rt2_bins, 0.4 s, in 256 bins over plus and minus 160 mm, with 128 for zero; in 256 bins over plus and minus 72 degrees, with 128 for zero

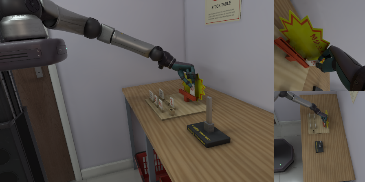R 709 120 878, 13 -52 -84, 99 -1 16, 0, tips 15 41 124, 17 55 126, 6 45 63, -10 43 56, -22 42 51. Camera 277 -696 1141, 17 94 -29, 97 -21 -10

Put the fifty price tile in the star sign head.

0 129 128 122 128 126 128 255 128 128 128 128 128 128 128 128 128 128 128 128 128 128 128
